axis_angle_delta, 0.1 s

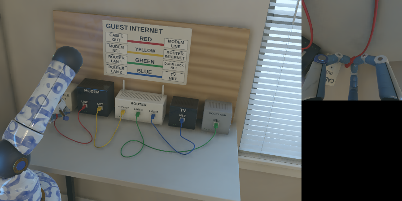R 615 123 43, 44 22 -87, -39 92 3, 7, tips 0 -13 131, 9 8 131, -3 9 130. Base. Camera -616 -497 848, 87 12 -47, 16 -99 4

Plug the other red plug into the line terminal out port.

position: 4.8 1.9 -1.0; rotation: -0.05 -0.21 -0.98 14.6; gripper: 0.0; thumb: 0.0 1.6 -1.1; index: -1.7 -1.3 -1.7; middle: 1.3 -1.5 -1.7
base: 0.0 0.0 0.0
